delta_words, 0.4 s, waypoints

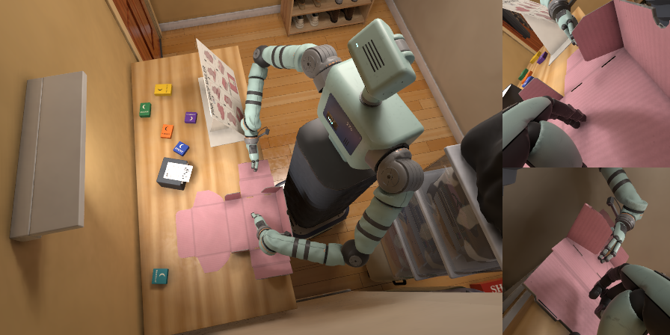R -14 1295 536, -5 96 -29, 9 -28 -96, 28, tips 13 11 90, 13 68 91, 5 36 62. L 12 1287 256, -2 100 2, 46 3 -89, 81, tips 13 8 102, 18 -89 104, 3 -90 105. Base. Camera 1300, -2 93 38, 100 2 0

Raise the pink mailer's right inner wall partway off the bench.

R right 1 down 1 near 6 tipaway 0 open 1t500499500i500500500m500500500 L down 11 away 1 tipnear 1 tipright 1t502498500i500500500m499496501 B500500500
